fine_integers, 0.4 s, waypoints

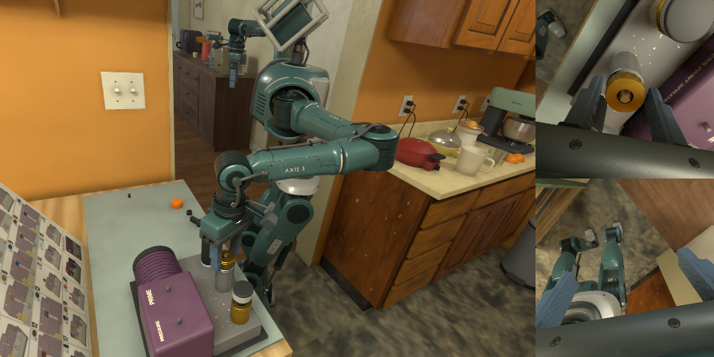R 252 -243 346, 0 0 -100, 0 -100 0, 110. L 181 591 147, 0 0 -100, 59 81 0, 47. Base. Camera 157 1067 604, -8 -88 -47, -99 1 13
25182,-24348,34591,31403,19,65,11000,18122,59069,14680,9765,29812,-48,4711,0,0,0

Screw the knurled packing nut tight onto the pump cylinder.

25187,-24338,34572,31420,10,-2,11000,18067,59052,14727,2821,31247,-47,2911,3,1,-1
